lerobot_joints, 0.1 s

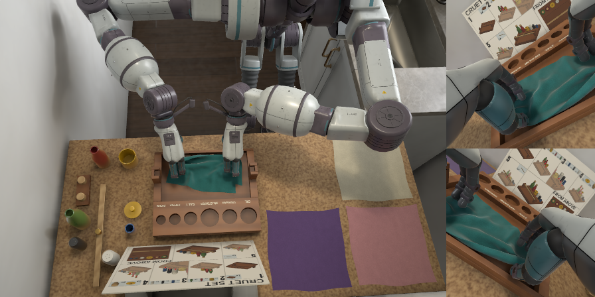R joints -28 77 47 136 55 -52 37, 530 -411 51, 10 3 -99, 99 13 10, 43, tips 21 27 153, 30 91 155, 6 89 155. L joints 120 2 -102 118 49 -99 119, 529 -229 52, 10 1 -99, -99 -2 -10, 33, tips 18 -34 153, 31 -83 155, 6 -91 154. Torso joints 438. Base. Camera 992 -303 1214, -40 4 -91, 3 100 3
{"right_j1.pos": -28.1, "right_j2.pos": 77.1, "right_j3.pos": 47.2, "right_j4.pos": 136.0, "right_j5.pos": 55.3, "right_j6.pos": -52.2, "right_j7.pos": 37.1, "right_grip.pos": 36, "right_thumb_x.pos": 21.4, "right_thumb_y.pos": 26.9, "right_thumb_z.pos": 153.4, "right_index_x.pos": 29.9, "right_index_y.pos": 91.1, "right_index_z.pos": 155.0, "right_middle_x.pos": 5.8, "right_middle_y.pos": 89.0, "right_middle_z.pos": 154.8, "left_j1.pos": 120.3, "left_j2.pos": 1.7, "left_j3.pos": -102.4, "left_j4.pos": 118.2, "left_j5.pos": 49.4, "left_j6.pos": -98.9, "left_j7.pos": 118.6, "left_grip.pos": 28, "left_thumb_x.pos": 17.8, "left_thumb_y.pos": -33.6, "left_thumb_z.pos": 152.6, "left_index_x.pos": 30.8, "left_index_y.pos": -83.3, "left_index_z.pos": 154.7, "left_middle_x.pos": 5.8, "left_middle_y.pos": -91.4, "left_middle_z.pos": 154.0, "t1.pos": 438.4, "forward.pos": 0.0, "left.pos": 0.0, "turn_left.pos": 0.0}

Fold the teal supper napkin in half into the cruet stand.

{"right_j1.pos": -28.1, "right_j2.pos": 77.1, "right_j3.pos": 47.2, "right_j4.pos": 136.0, "right_j5.pos": 55.3, "right_j6.pos": -52.2, "right_j7.pos": 37.1, "right_grip.pos": 42, "right_thumb_x.pos": 21.6, "right_thumb_y.pos": 23.4, "right_thumb_z.pos": 153.4, "right_index_x.pos": 29.8, "right_index_y.pos": 92.7, "right_index_z.pos": 155.3, "right_middle_x.pos": 5.5, "right_middle_y.pos": 93.4, "right_middle_z.pos": 154.8, "left_j1.pos": 120.3, "left_j2.pos": 1.7, "left_j3.pos": -102.4, "left_j4.pos": 118.2, "left_j5.pos": 49.4, "left_j6.pos": -98.9, "left_j7.pos": 118.6, "left_grip.pos": 42, "left_thumb_x.pos": 21.4, "left_thumb_y.pos": -22.6, "left_thumb_z.pos": 153.1, "left_index_x.pos": 29.4, "left_index_y.pos": -93.2, "left_index_z.pos": 154.5, "left_middle_x.pos": 5.9, "left_middle_y.pos": -93.2, "left_middle_z.pos": 154.3, "t1.pos": 438.4, "forward.pos": 0.0, "left.pos": 0.0, "turn_left.pos": 0.0}
